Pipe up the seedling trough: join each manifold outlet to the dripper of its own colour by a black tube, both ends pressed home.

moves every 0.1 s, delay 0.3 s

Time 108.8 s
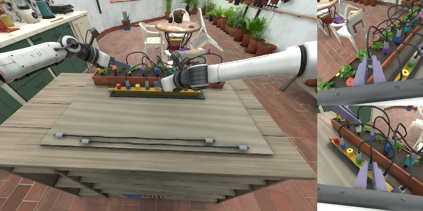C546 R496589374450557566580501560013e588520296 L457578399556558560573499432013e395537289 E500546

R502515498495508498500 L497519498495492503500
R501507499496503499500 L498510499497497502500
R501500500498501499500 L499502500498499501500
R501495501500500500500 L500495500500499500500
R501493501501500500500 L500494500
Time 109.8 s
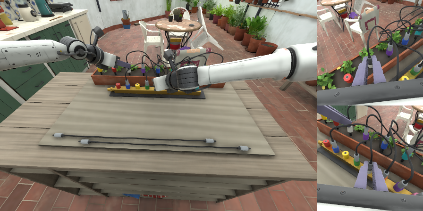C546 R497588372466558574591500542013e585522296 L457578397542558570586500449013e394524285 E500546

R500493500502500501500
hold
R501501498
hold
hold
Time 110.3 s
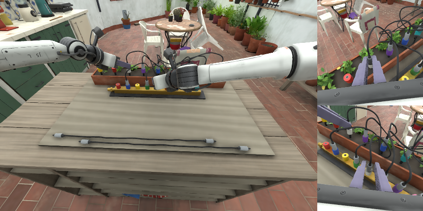C546 R496586373466557574591500542025e585522296 L457578397542558570586500448013e394524285 E500546

hold
R501499497e500495499 L497502497
R503494491 L495496492
R506489485500500499500 L491488484499500501500
R510485479499499498500 L486483476498501502500
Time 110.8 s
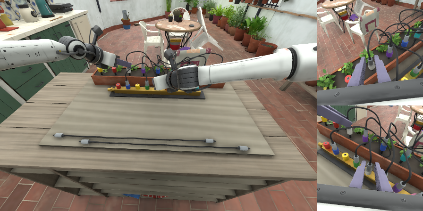C546 R497587373466557575591500542026e585522296 L457576398542557571586500449026e394524285 E500546

R511484477497498496500 L481479471497503504500
R510487478495495493500e507473487 L480478466496505508500
R510493480493493490500 L479480465494506511500
R512497481491493488500 L479485465492508513500
R514499480490492486500 L480490465491509514500e493486485
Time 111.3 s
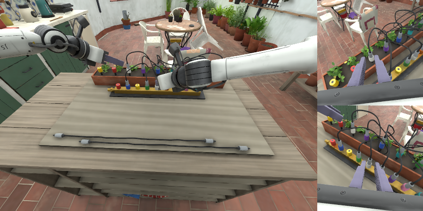C546 R501580363466560572590497544026e591516292 L450567386541560568584503446026e386519277 E500546

R516500477490491486500 L480494466491509515500
R518501473491492486500 L480497468492509515500
R518501472491492487500 L481500469492508515500
R518500472490491487500 L481501470491508515500
R518500472490491486500 L481501470491509515500
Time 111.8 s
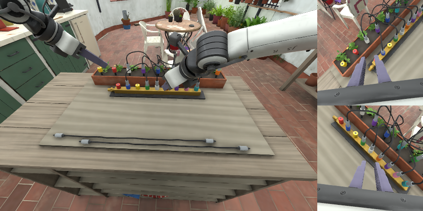C546 R509578351473578556580485559026e592502286 L439561367533578553573515433026e380512267 E500546

R519501473490492486500 L481502470491509515500
R519502472490492486500 L480503469491508515500
R519503472491492486500e496491496 L481505470492508515500e501491494
R518505472491491486500e495492497 L482509470492508515500e500492494
R518507472490492487500e495495499 L481514470492508514500e499496495
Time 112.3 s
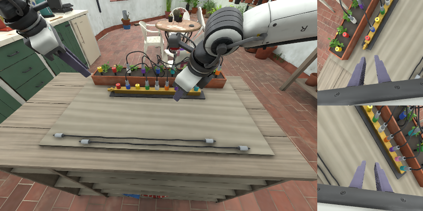C546 R518578337486591540566478572026e594497281 L429561352518591538558521421026e379509263 E500546

R518509473490492487500 L481519470491508514500
R519510473491492486500 L481521470491508515500
R519511472491492486500 L481523470492508515500
R519512473490492486500 L481524470492508514500
R519512474490492486500 L481524469492508514500
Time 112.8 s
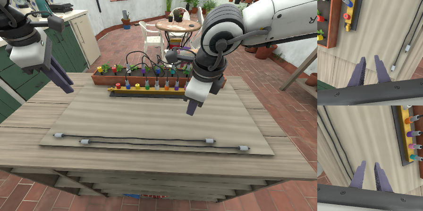C546 R529581322505597523547478585026e592494280 L419567335496597522538522410026e378506259 E500546

R519512477491491487500 L481524470492508514500e496510501
R518511481491491487500 L482524472492508514500e497511503
R516511486491492486500 L484523476492508515500
R513511492490492486500 L487522480492508515500
R509510496491492487500 L492520486492508514500
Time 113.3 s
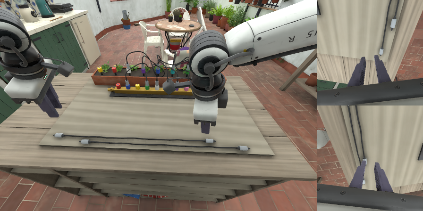C546 R540588307530595508525484596026e587494283 L408582317469595509516515402026e375510258 E500546

R506508498492492488500 L495516492492507513500
R503506500493494490500 L498511496494506510500
R501504500495496493500 L499507498496504506500
R500502500497497496500 L500504499498502503500
hold
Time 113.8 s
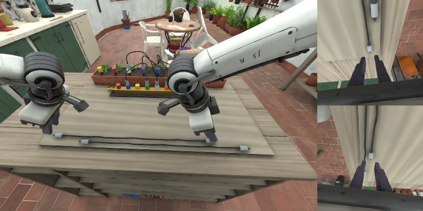C546 R546593303553585499507497600026e575497289 L402592308446584502499502400026e380511265 E500546

hold
hold
R500503501 L501503501
R500506502 L501508501
R500510503501499500500e495502502 L501514502
R500512503 L501519502501501500500
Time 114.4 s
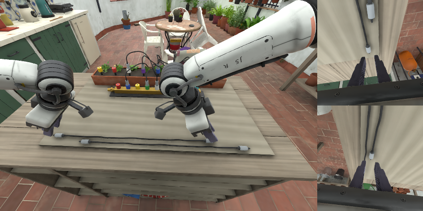C546 R546594303557582497504501600026e570500291 L402594308443582502496499400026e383511269 E500546

R500513502 L500518501e500511505
R500512501 L500515500500500500500e496515503
R500508501 L500510500
R500504501 L500506500
R500502502
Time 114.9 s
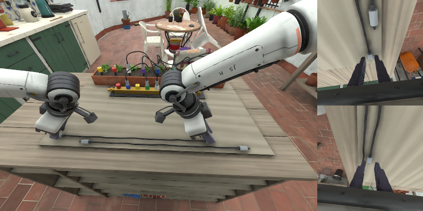C546 R546599304557582499503500600026e568502293 L403601309442582502496500400026e383514272 E500546

R500502503 L500501500
R500505503
R500507502
R500507501
R500505500
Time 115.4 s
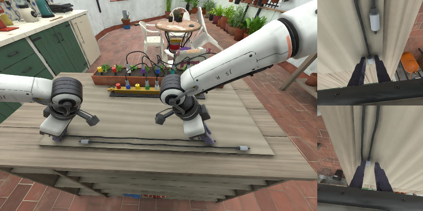C546 R546602305557582498503500600026e568503294 L403604309442582502496500400026e383517273 E500546

hold
hold
R500501500500500500474 L500501500500500500474
hold
hold
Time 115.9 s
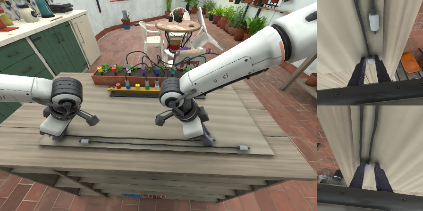C546 R546604306557582499503500600026e567505295 L403604309443582502496500400026e383517273 E500546

hold
hold
hold
R500500501 L500499500
R499493501 L501493500
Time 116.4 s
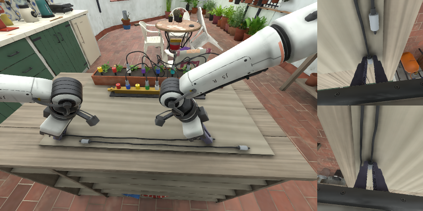C546 R546604306557582498503500600014e567505295 L403604309443582502496500400014e383517273 E500546

R498483501 L502483500
R497468500501501502500 L504468500501499498500
R495456500503503505500 L505455500503497496500
R494449499505505508500e522470477 L506449499505494492500
R494448500507507510500e526471473 L506448500507492489500
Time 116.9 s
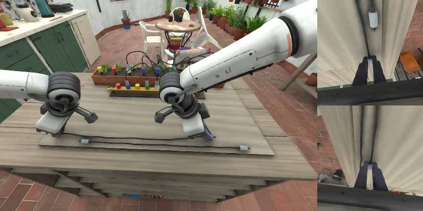C546 R546599306557582499503499600014e568503293 L403599309443582502496500400014e383516272 E500546

R495447503508508512500e529476472 L505448504508491488500
R496448507508509513500e529481473 L505449509508490487500
R496451516509509513500e525487476 L506451517508490487500
R496455524509509513500e519493482 L506455526509491487500
R495462533508508513500e513497489 L508462537509491487500
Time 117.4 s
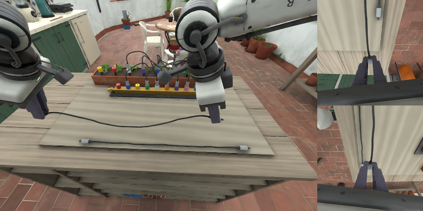C546 R543574306543590503514490599014e581489281 L406574310457590506508511401014e377509259 E500546

R494469540509508513500 L510469545509491487500
R494477545509508512500 L510478551509491487500
R494484548509508513500 L510484554509491487500e514495517
R493492549510508513500 L510492556510491487500e514497518
R491497549510509513500 L511498556510490487500e513502518
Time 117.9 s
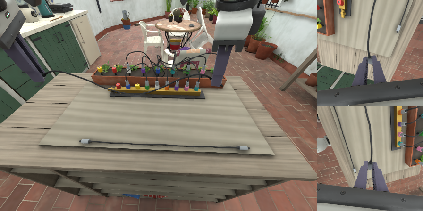C546 R540550321519597513534481592014e591485273 L410550326480597515530521407014e379504259 E500546

R483499550510509513500 L510500555510490486500e513506519
R475500550510508514500 L509501555510491486500e513508519
R467500548510508513500 L507502554510491487500
R462500545510508513500 L506501550510491488500
R456500540510508513500 L503502543509491488500
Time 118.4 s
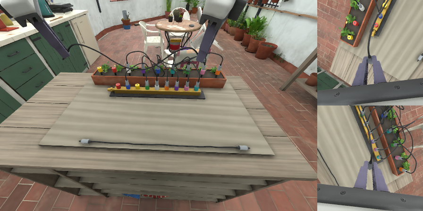C546 R533545350497596529556477580014e590489278 L416545358503595531555525420014e387503270 E500546

R452500534510508513500 L502502537509491487500
R448500526510508513500e475502509 L501501529510491487500
R447501519510508514500 L499501520510490486500
R446504511510508514500 L499504511509490486500
R447510504510508514500 L499507507509491486500
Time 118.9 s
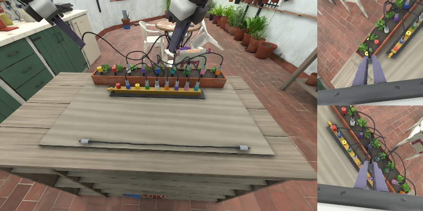C546 R510545372480586547573481566014e578495287 L419545382518586548573521435014e393508279 E500546

R450518500510509514500 L499512509509491486500
R455524497509509514500 L499518512509491486500
R463533495508507513500 L500524518509491487500
R472540494507506511500e480510507 L500528522507492489500
R481542494505504508500e487520512 L501529520505495492500
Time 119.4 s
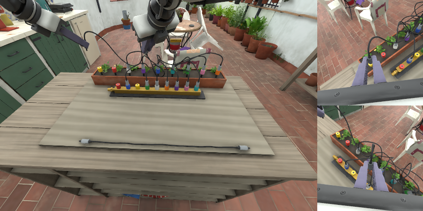C546 R483551377470569566586491550014e565494289 L418549389528569566588510453014e384516273 E500546

R488540496503503505500e491523513 L501528515503498496500
R495534498e494520511 L500524508
R498527499e497516508 L500519503
R500519499e499511505 L500513501
R501511500 L500508500
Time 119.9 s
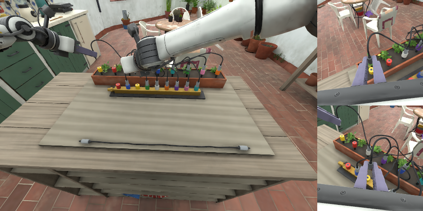C546 R471572374466557575591500542014e555501293 L418565399531558576593500462014e381527274 E500546

R501504500 L500504499
hold
R500500500 L500500500
hold
R500501500
